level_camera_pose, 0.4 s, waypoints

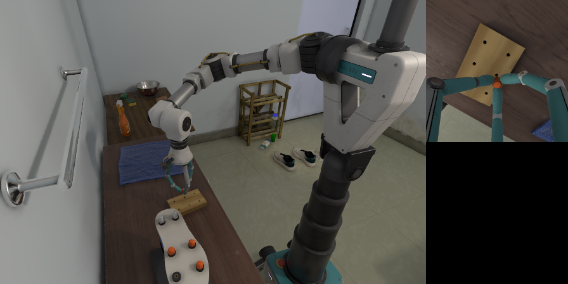R -114 642 667, 0 100 0, -46 0 89, 11, tips 0 -11 198, 11 6 199, -10 6 198. Base. Camera 701, 0 54 84, 100 0 0
R471660417500600500454500589011t500500500i500500500m500500500 B500500500

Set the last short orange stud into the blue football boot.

R473633399500600500422500562000t500511496i486491494m513492494
